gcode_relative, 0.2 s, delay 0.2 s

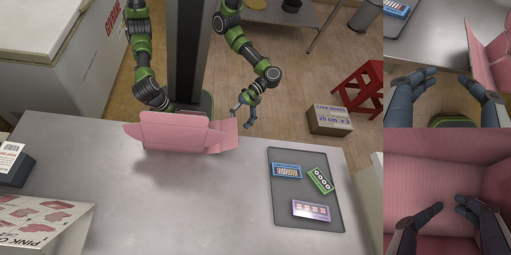R 516 -45 799, 22 -2 -98, 23 -97 7, 21, tips 0 -16 143, 12 22 147, -12 22 145. L 443 281 818, 71 -16 -69, 0 -97 23, 40, tips 0 29 146, 12 -28 147, -12 -28 147. Base. Camera 984 46 1624, -52 2 -85, -9 99 8

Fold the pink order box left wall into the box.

T1 G91 G1 X0.0 Y0.0 Z0.0 A0.0 B0.0 C0.0 S28.4
T2 G91 G1 X5.1 Y-12.6 Z17.6 A-0.6 B3.5 C-2.3 S49.5
T2 M100 (thumb) 0.0 6.3 0.1
T2 M100 (index) 0.0 -4.4 0.1
T2 M100 (middle) 0.0 -4.9 0.1
